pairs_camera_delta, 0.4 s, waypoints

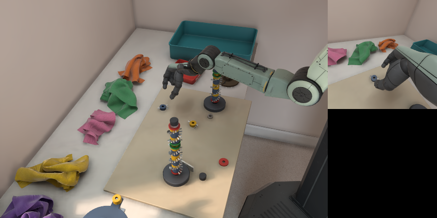R 22 -79 1330, -34 79 51, -40 -61 69, 33, tips 20 20 149, 20 92 150, 8 53 89, -13 48 80. Camera 960, -5 -73 -68

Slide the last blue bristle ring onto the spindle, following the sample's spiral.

position x=-19 y=+49 z=+35 rotation rx=-0.7 ry=+3.5 rz=+7.2 grip=+1 thumb thumb_x=+0 thumb_y=+0 thumb_z=+0 index index_x=+0 index_y=+0 index_z=+0 middle middle_x=+0 middle_y=-1 middle_z=+0 ring ring_x=+0 ring_y=+0 ring_z=+0
